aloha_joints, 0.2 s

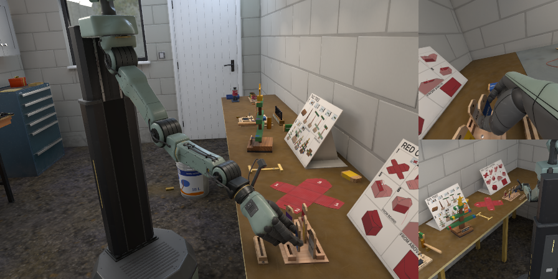R joints 3 44 41 1 -26 62, 949 -3 68, 57 51 -64, 67 -74 0, 21, tips 20 28 149, 20 83 150, 8 53 77, -13 50 69. Torso joints 595. Base. Camera 1334 -640 601, -71 63 -32, 68 73 -6
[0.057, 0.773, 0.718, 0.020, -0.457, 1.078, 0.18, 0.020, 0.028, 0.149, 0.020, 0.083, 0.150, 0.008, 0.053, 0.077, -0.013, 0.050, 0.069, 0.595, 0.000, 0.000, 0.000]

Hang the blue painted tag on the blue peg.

[0.057, 0.772, 0.721, 0.020, -0.459, 1.078, 0.05, 0.021, 0.041, 0.145, 0.022, 0.071, 0.147, 0.008, 0.054, 0.076, -0.013, 0.052, 0.068, 0.595, 0.000, 0.000, 0.000]
